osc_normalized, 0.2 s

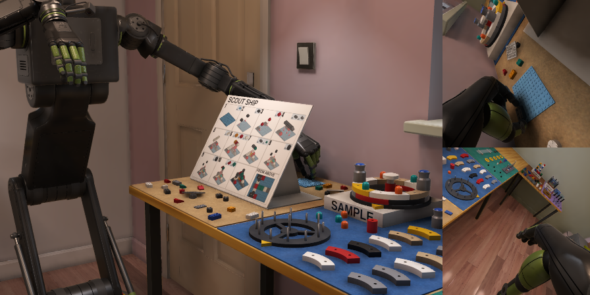R 492 -164 347, 0 0 -100, 100 0 0, 96, tips 15 -12 123, 21 106 124, 4 106 125, -13 107 122, -28 104 102. L 513 587 21, 3 31 -95, -100 8 0, 16, tips 14 -25 124, 15 -68 126, 7 -45 63, -11 -43 56, -22 -42 51. Base. Camera 1793 -647 416, -81 57 -17, 57 82 -1

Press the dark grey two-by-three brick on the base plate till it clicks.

[0.000, 0.000, 0.000, 0.000, 0.000, 0.000, -1.00, 0.000, 0.000, 0.000, 0.000, 0.000, 0.000, 0.000, 0.000, 0.000, 0.000, 0.000, 0.000, 0.000, 0.000, 0.000, -0.013, 0.002, 0.045, -0.191, 0.016, 0.000, 0.65, 0.006, 0.006, 0.000, 0.000, -0.008, 0.000, 0.001, 0.007, 0.033, 0.001, 0.007, 0.026, -0.002, 0.006, 0.019, 0.000, 0.000, 0.000]
